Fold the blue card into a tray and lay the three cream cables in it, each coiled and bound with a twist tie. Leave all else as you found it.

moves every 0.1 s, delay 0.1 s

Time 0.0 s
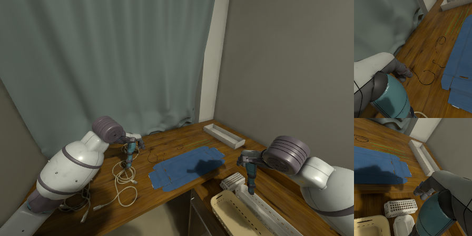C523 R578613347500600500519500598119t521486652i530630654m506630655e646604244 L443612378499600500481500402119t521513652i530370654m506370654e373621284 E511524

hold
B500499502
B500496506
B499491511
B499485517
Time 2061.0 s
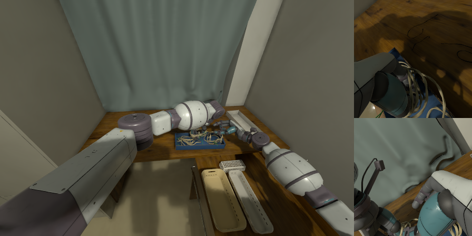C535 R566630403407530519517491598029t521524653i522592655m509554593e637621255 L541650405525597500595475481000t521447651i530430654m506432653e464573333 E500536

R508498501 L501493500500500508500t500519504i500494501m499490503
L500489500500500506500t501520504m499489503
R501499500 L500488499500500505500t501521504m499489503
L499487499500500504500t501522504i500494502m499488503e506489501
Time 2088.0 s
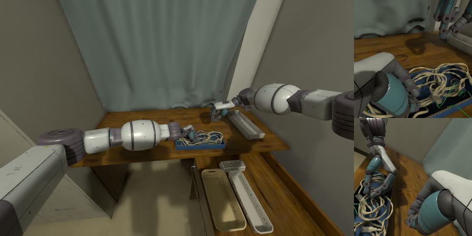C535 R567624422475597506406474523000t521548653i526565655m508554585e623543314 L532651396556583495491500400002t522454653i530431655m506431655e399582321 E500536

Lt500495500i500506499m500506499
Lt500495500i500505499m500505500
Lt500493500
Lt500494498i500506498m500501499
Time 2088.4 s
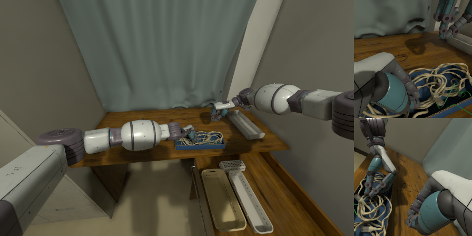C535 R567624422475597506406474523000t521548653i526565655m508554585e623543314 L532651396556583495491500400000t521451654i530435655m506437655e399582321 E500536

Lt501487496i499511497m500504498
Rt500503499 Lt502481493i499515495m501506497
Lt502480493i499515494m501507497
hold
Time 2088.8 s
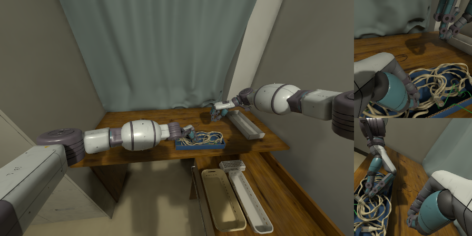C535 R567624422475597506406474523000t521549653i526565655m508554585e623543314 L532651396556583495491500400000t521449654i530437655m506439654e399582321 E500536

hold
hold
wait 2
L500495500
L500489500e498490502
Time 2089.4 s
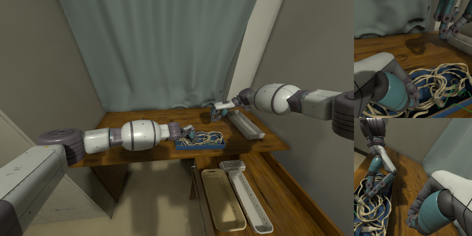C535 R567624422475597506406474523000t521549652i526565655m508554585e623543314 L532651396556583495491500400000t521448654i531437655m506440654e399582321 E500536

L500485500
L500486500
Rt500502499 L500487499
L500486500
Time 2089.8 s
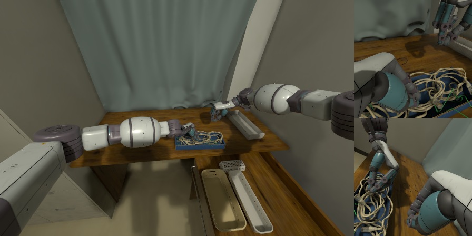C535 R567625422475597506406474523000t521549652i526565655m508554585e623543314 L532646396556583495492500400000t521448654i531437655m506440654e398579322 E500536

L500485500
L500487500t500500499i499499499m500496500
L500486500t500501499i499498500m499495501e498489503
L500486500e498488503
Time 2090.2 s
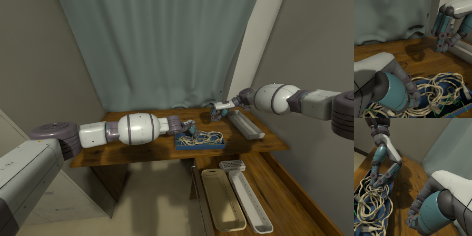C535 R567624422475597506406474523000t521548652i526565655m508554585e623543314 L532640396556583495492500400000t521449654i531435655m506438654e397576323 E500536

L500491500t500499499i500501499m500499500
L501497500t500497499i500503499
Lt501492498i500506498m500502499
L500500500t501496499i500503499m500501500
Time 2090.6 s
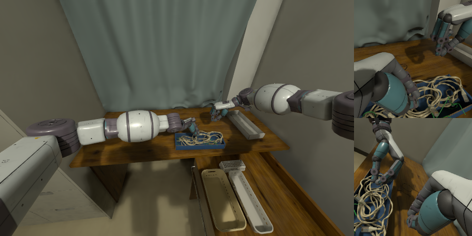C535 R567624422475597506406474523000t521548652i526565655m508554585e623543314 L532637396556583495492500400000t520449653i530435655m506436654e396573323 E500536

hold
Lt501498499i499502499
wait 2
L500498500500505503500t501497499
Rt500503500 L500496499501510506500
L500493500502512507500
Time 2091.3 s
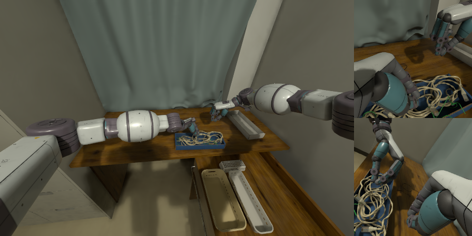C535 R567624422475597506406474523000t521548652i526565655m508554585e623543314 L532637395554584494489500401000t520449653i530435655m506436655e397571324 E500536

L500496498501511506500
L500497500500507504500i500502499
L499498500500503502500
L499500500
